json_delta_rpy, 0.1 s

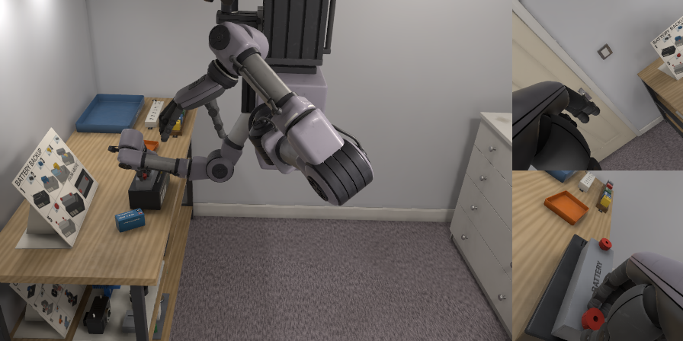R 490 -333 150, 0 0 -100, -21 -98 0, 21, tips 15 29 125, 22 65 126, 5 65 125, -11 40 66, -27 38 60. L 220 311 643, 0 0 -100, -100 0 0, 96, tips 15 12 123, 26 -105 124, 5 -106 125, -16 -106 122, -40 -102 103. Base. Camera 111 1267 1099, -2 -87 -50, -100 1 4

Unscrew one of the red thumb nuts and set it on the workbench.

{"right": {"grip": 0.04, "thumb": {"thumb_x": 0.0, "thumb_y": 6.4, "thumb_z": -1.1}, "index": {"index_x": -1.0, "index_y": -2.3, "index_z": -0.9}, "middle": {"middle_x": 0.0, "middle_y": -3.2, "middle_z": -1.0}, "ring": {"ring_x": 0.0, "ring_y": 0.0, "ring_z": -2.1}, "little": {"little_x": -0.2, "little_y": 0.0, "little_z": -2.3}}}
